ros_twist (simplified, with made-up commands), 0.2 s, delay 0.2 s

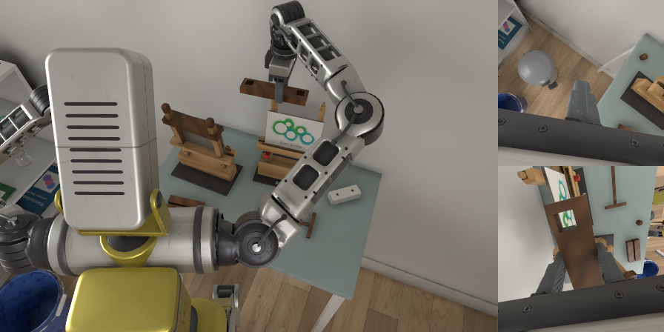R 473 -302 373, -3 1 -100, -95 32 3, 42. L 478 251 266, 49 0 -87, 0 -100 0, 0. Base. Camera -237 -212 1006, 59 0 -80, -2 -100 -1

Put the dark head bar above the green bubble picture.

right_twist: {linear: {x: -0.016, y: -0.078, z: -0.038}, angular: {x: 0.00, y: 0.00, z: 0.00}}
right_gripper: {position: 0.032}
left_twist: {linear: {x: 0.000, y: 0.000, z: 0.000}, angular: {x: 0.00, y: 0.00, z: 0.00}}
left_gripper: {position: 0.000}
cmd_vel: {linear: {x: 0.000, y: 0.000}, angular: {z: 0.00}}
